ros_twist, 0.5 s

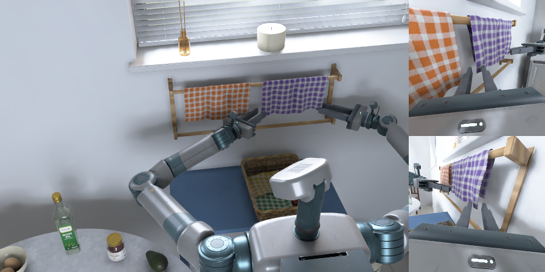R 794 -294 336, 59 81 3, 81 -59 0, 29. L 793 -25 342, 69 -72 -7, -72 -69 0, 28. Base. Camera -752 311 1364, 81 -5 -58, -10 -99 -5

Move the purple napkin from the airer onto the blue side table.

right_twist: {linear: {x: 0.013, y: 0.018, z: 0.001}, angular: {x: 0.00, y: 0.00, z: 0.00}}
right_gripper: {position: 0.029}
left_twist: {linear: {x: 0.015, y: -0.016, z: -0.002}, angular: {x: 0.00, y: 0.00, z: 0.00}}
left_gripper: {position: 0.028}
cmd_vel: {linear: {x: 0.000, y: 0.000}, angular: {z: 0.000}}
